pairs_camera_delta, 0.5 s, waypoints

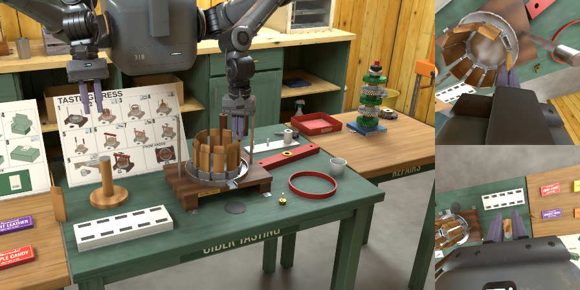R -315 -92 1116, 13 99 11, -92 16 -37, 21. L 64 -33 1355, -1 90 43, 98 10 -19, 6. Base. Camera 1518, 1 -91 -42

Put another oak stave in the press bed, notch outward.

R: position x=+0 y=+0 z=+0 | L: position x=+0 y=+21 z=+10 grip=-6
